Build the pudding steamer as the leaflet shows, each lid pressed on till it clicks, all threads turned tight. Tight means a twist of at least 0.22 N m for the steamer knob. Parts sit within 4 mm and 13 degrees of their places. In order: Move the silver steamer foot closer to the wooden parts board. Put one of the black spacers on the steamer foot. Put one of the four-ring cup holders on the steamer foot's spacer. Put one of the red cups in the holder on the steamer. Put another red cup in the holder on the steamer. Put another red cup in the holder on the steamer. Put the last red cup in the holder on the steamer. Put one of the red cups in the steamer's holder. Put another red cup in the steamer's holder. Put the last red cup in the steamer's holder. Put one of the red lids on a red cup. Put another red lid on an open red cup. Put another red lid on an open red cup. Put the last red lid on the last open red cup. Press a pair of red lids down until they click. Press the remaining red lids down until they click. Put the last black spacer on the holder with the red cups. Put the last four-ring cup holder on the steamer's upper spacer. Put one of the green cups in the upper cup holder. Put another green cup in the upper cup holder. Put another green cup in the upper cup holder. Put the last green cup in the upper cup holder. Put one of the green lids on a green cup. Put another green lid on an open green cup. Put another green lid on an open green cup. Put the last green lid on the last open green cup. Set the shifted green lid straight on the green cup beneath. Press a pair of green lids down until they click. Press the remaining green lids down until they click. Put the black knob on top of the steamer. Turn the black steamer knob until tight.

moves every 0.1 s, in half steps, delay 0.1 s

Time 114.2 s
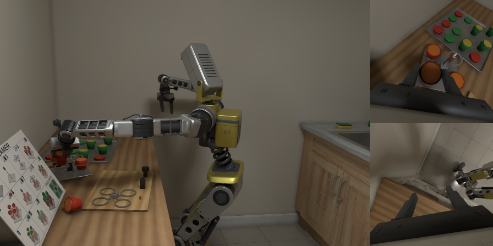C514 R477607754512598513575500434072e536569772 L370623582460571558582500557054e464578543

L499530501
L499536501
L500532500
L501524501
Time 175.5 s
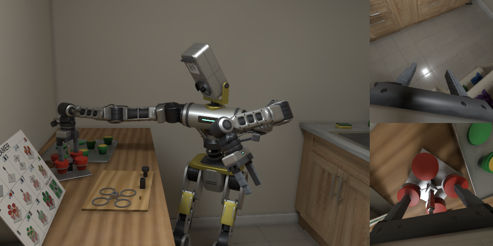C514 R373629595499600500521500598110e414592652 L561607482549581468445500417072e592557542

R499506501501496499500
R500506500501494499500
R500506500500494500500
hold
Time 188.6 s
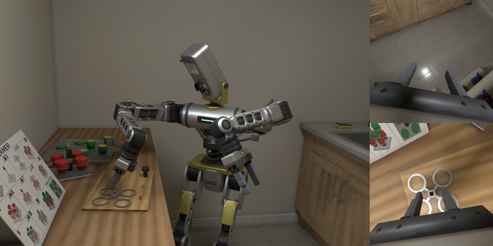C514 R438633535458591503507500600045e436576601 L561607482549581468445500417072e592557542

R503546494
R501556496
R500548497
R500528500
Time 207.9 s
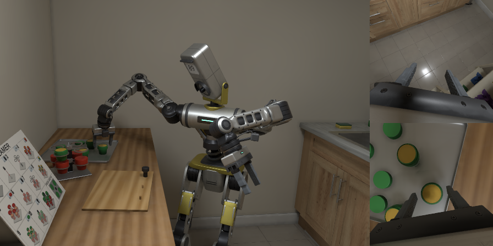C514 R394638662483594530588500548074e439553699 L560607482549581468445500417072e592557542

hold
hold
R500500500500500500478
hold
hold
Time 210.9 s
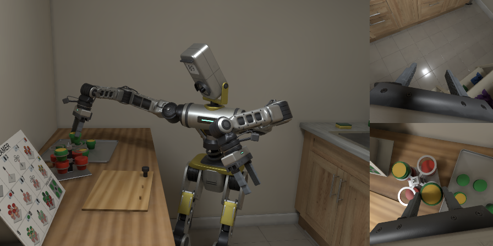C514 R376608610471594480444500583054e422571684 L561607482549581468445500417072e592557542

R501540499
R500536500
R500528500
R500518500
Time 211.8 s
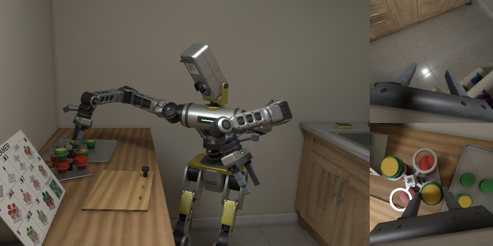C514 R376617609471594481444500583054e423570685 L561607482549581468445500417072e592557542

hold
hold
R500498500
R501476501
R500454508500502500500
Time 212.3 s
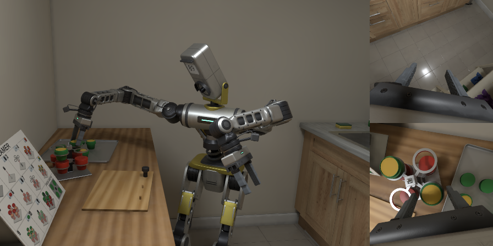C514 R376617609471594481444500583074e423570685 L561607482549581468445500417072e592557542

R497444538500514500500
R494450571500526500500
R493480598500534500500
R493514609500538500500
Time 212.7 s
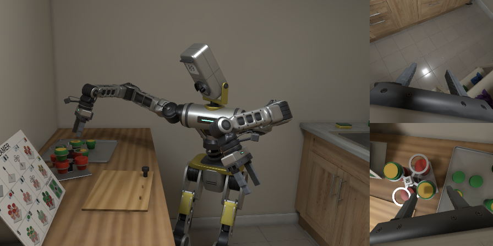C514 R375607617470594483452500588074e426565689 L561607482549581468445500417072e592557542

R492534616501540499500
R492536616501540499500
R494534618500542500500
R495534616500542500500
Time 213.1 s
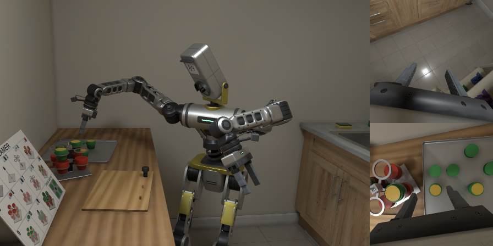C514 R374612641467594493479500598074e438556700 L561607482549581468445500417072e592557542

R494534615503540500500e539492531
R494536615503540500500
R494536612500540500500
R496536603500536500500
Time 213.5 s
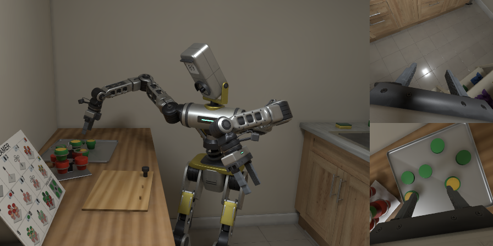C514 R373620666466594503509500600074e447554707 L561607482549581468445500417072e592557542

R496538568501524501500
R498540531501512501500
R499530507
R499514501
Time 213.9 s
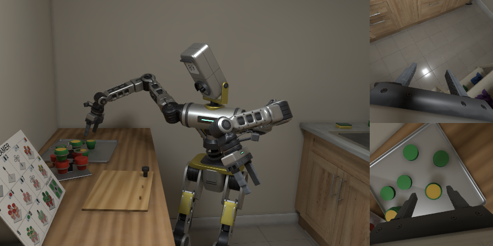C514 R372628681467594509528500596074e450554709 L561607482549581468445500417072e592557542

hold
hold
R503518500
R504538501
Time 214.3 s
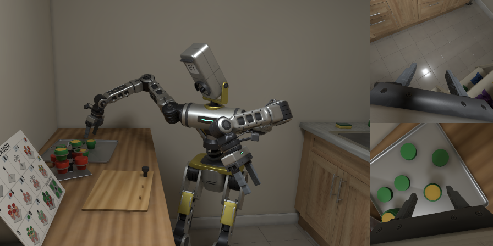C514 R372630681467594510528500596074e450555709 L561607482549581468445500417072e592557542

R501546501
R500540500
R500524500e492514500
R500508500501500499500
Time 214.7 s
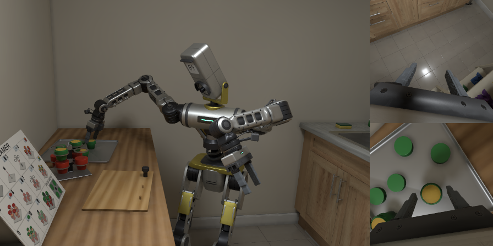C514 R372638681467594509528500596074e448556709 L561607482549581468445500417072e592557542

hold
hold
R500500500500500500478
hold
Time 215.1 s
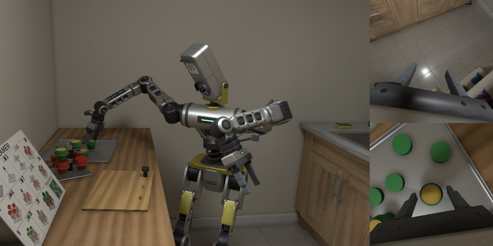C514 R372639681467594510528500596074e447557709 L561607482549581468445500417072e592557542

hold
hold
R500496500
R500474497
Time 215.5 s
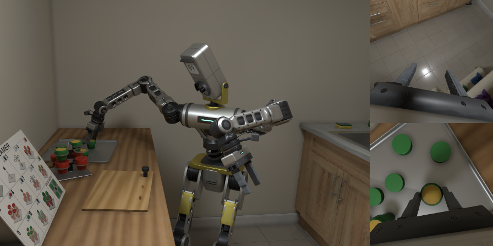C514 R372639682467594510528500596054e447557709 L561607482549581468445500417072e592557542

R501444493
R505416480
R507400460500498500500
R511408430
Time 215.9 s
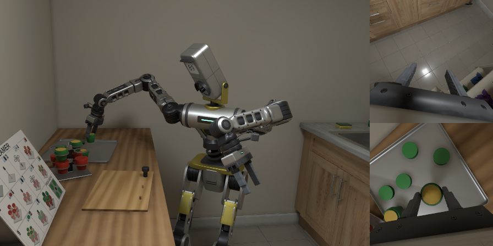C514 R373626678467594510528500596054e450554709 L561607482549581468445500417072e592557542

R516426408500498500500
R519446392500496500500e469490468
R522458383499496499500e459498464
R522464380499496499500
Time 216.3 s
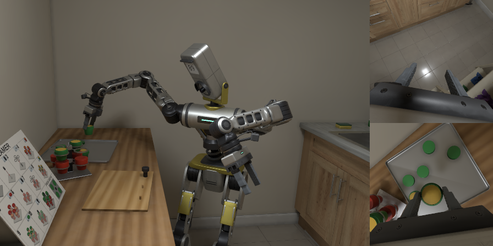C514 R376611658467594509526499597054e447549704 L561607482549581468445500417072e592557542

R520466379500496500500
R519466381500496500500
R520466382
R520464382499496501500
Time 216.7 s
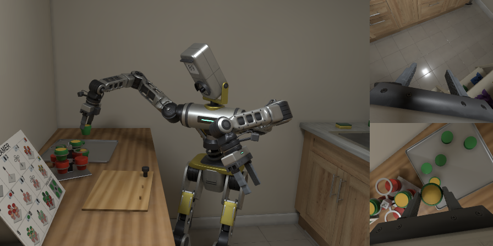C514 R381604633467594509523499597054e436549693 L561607482549581468445500417072e592557542

R520462379e466482413
R520462379497496500500e483462401
R522470380497496500500
R519502389499494501500
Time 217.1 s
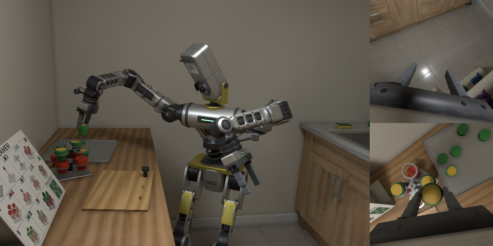C514 R385596605467594508521499598054e429543668 L560607482549581468445500417072e592557542

R517536406
R510552443
R504550476
R500534494
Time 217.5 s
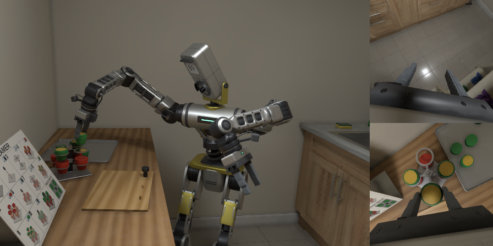C514 R388605592467594508520499598054e428542656 L561607482549581468445500417072e592557542

R499516499
R500504500
hold
hold
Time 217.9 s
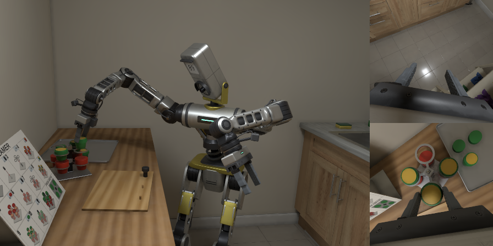C514 R388607592466594507520500598054e427543656 L561607482549581468445500417072e592557542

R500500500
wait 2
R499516501
R500534503
R500542503
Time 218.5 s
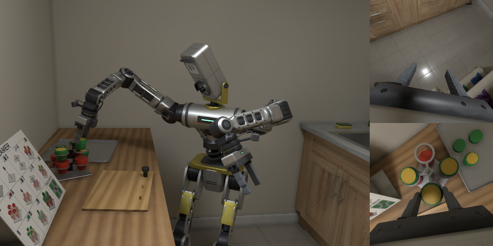C514 R388611592466594507519500598054e426544656 L561607482549581468445500417072e592557542

R500536500
R500526500
R500518500
hold
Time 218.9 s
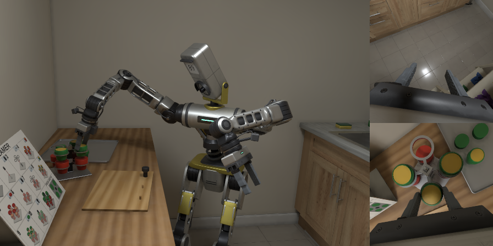C514 R388617592466594507519500598054e425545655 L561607482549581468445500417072e592557542

R500502500
R500500500
hold
R500500500500500500520
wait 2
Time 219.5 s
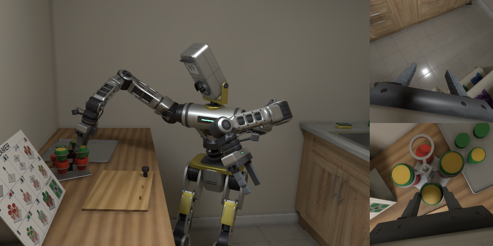C514 R388617592466594507519500598074e425546655 L561607482549581468445500417072e592557542

hold
R500496500
R500474500
R499448504500498500500
R491434527500488500500
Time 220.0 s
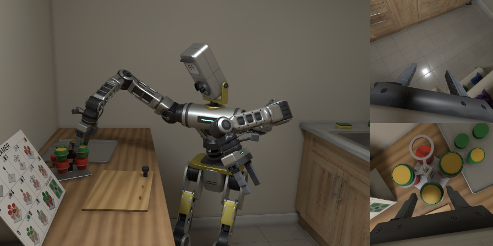C514 R388616592466594507519500598074e426545655 L560607482549581468445500417072e592557542

R485438554500476500500e500518579
R478464576499470499500e488552601
R476492581501466499500e493558601
R477510580501464499500e514530587
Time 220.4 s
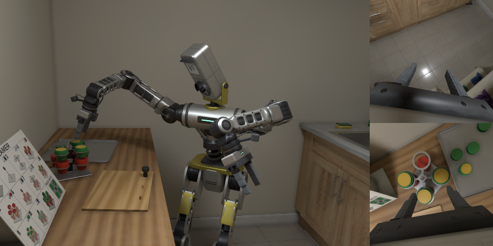C514 R385604602466594501505501600074e426549670 L561607482549581468445500417072e592557542

R477514583501462501500e539494581
R476512590500462500500e550484578
R473524598500462500500e549500579
R473542601500460500500e543514574
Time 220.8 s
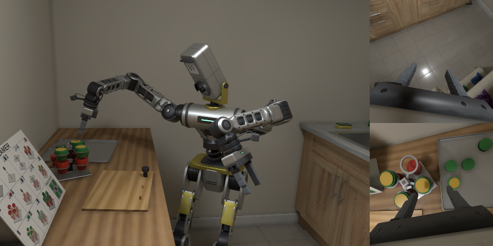C514 R380606620467594492477500597074e432551688 L561607482549581468445500416072e592557542

R479568584500464500500
R483592561503474500500
R493592534503486500500
R498572514
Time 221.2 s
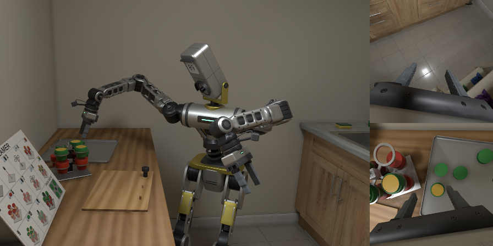C514 R375619637470594484454501589074e439555700 L561607482549581468445500416072e592557542

R500542506
R500520503
hold
hold
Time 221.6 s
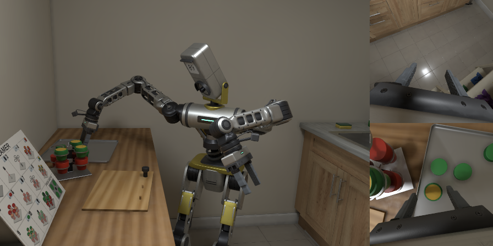C514 R375630639470594483452500588074e437556700 L561607482549581468445500417072e592557542

R500518503
R500538506
R499546504
R499540501
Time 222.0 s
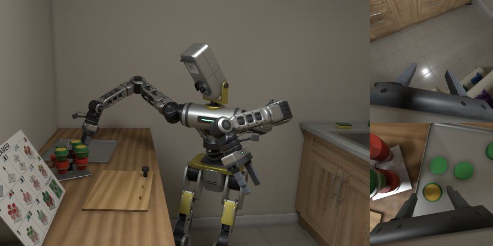C514 R375634640470594484452500588074e437557699 L561607482549581468445500417072e592557542

R500524500
hold
hold
hold
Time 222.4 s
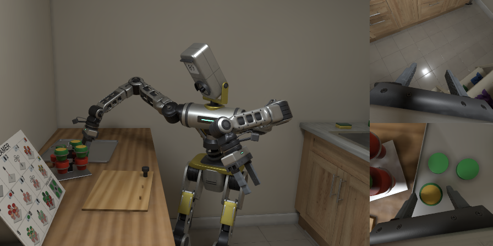C514 R375639640470594484452500588074e435558698 L561607482549581468445500417072e592557542

R500500500500498500478
hold
R500500500500500500500
hold
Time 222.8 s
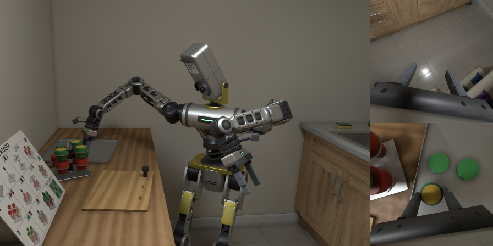C514 R375639640470594483451500587054e435558698 L561607482549581468445500417072e592557542

R500496500
R500474500
R500448500
R499422499
R498406493500496500500e516492512
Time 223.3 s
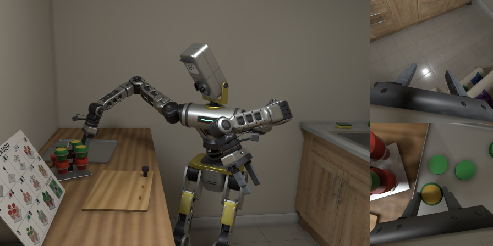C514 R375634640470594484452500588054e437557699 L560607482549581468445500417072e592557542

R494396480500482500500
R486394462500466500500
R475406438500446500500
R472424424500432500500
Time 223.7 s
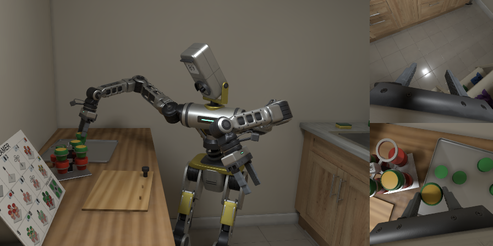C514 R373613636472594480441500581054e438556700 L561607482549581468445500417072e592557542

R477454434499442499500
R484478455499460499500
R488488466499468501500
R488490469500470503500e469540466
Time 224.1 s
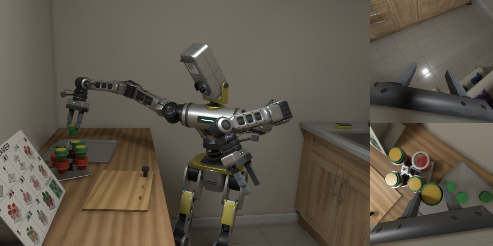C514 R369602623483594471414501551054e427564690 L560607482549581468445500417072e592557542

R488492469500472500500e472540463
R488492469500472500500e478518460
R489492471500472500500e486492462
R491490469499472501500e493470463
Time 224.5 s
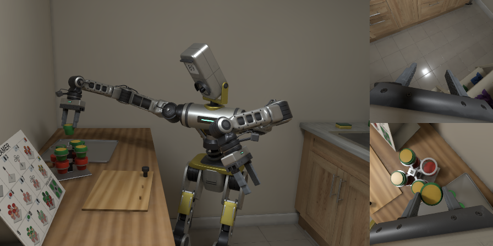C514 R366600617490594468405500532054e421570682 L560607482549581468445500417072e592557542

R489490468499470501500e497456459
R489492465500470500500e500452450
R488492466500470500500e498458443
R488494466499470501500e498466441
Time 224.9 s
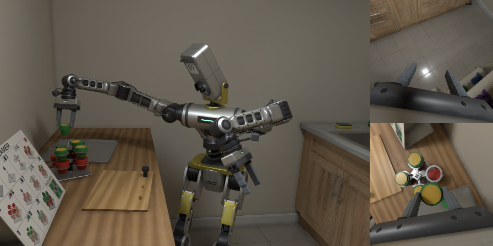C514 R364598611497594467401500511054e420562673 L561607482549581468445500417072e592557542

R489496468499470501500e497474436
R488504466500468500500e498486426
R486514465500466500500e495500415
R486518465500466500500e494516404
